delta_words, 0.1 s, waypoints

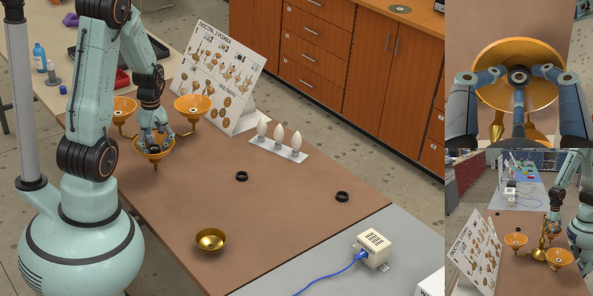R -214 1040 1459, 0 100 0, -100 0 8, 46, tips 0 -31 146, 27 15 147, -27 16 147. Base. Camera 1150, 0 58 81, 100 0 0

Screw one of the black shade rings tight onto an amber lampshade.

R right 0 ccw 5 open 1t500499500i500500500m500500500 B500499500
